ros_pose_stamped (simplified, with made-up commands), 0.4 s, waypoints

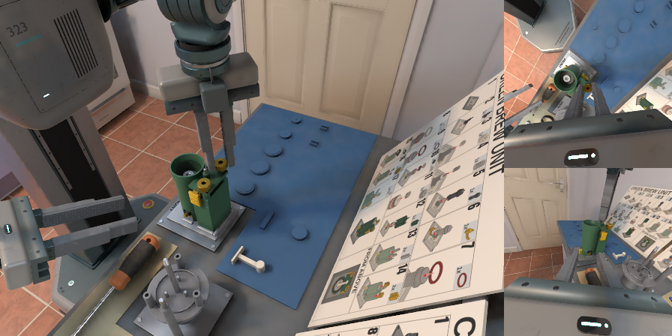R 435 -191 98, 39 86 -34, 91 -42 0, 46. L 541 -55 151, 0 0 -100, 68 73 0, 20. Camera 808 -386 538, -38 61 -70, 87 49 -4
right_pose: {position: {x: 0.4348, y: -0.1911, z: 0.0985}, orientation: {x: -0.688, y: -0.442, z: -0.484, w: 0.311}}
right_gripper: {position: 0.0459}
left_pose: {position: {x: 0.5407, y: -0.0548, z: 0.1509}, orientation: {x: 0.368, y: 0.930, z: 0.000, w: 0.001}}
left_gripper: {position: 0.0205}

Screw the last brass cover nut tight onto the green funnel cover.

right_pose: {position: {x: 0.4345, y: -0.1909, z: 0.0987}, orientation: {x: -0.688, y: -0.442, z: -0.484, w: 0.310}}
left_pose: {position: {x: 0.5408, y: -0.0549, z: 0.1508}, orientation: {x: 0.774, y: 0.634, z: 0.000, w: 0.001}}
left_gripper: {position: 0.0108}
